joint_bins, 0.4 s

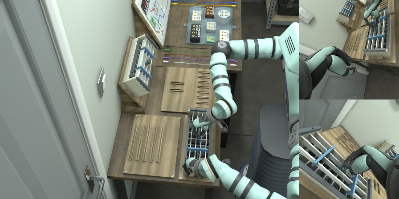R joints 103 19 -81 100 88 -109 139, 471 103 104, 2 0 -100, 100 1 2, 8, tips 13 29 104, 18 49 105, 2 49 105. L joints 32 95 -11 111 125 -70 7, 480 348 187, 0 0 -100, -77 64 0, 14, tips 13 -26 104, 18 -53 106, 3 -53 106. Torso joints 182. Base. Camera 462 1104 1523, 13 -63 -76, -99 -14 -6

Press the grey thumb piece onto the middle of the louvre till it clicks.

127 127 127 126 127 129 127 0 128 128 128 128 128 128 128 128 128 128 128 128 128 128 128 128 45 128 128 128 128 128 128 128 128 128 128 128 128 128
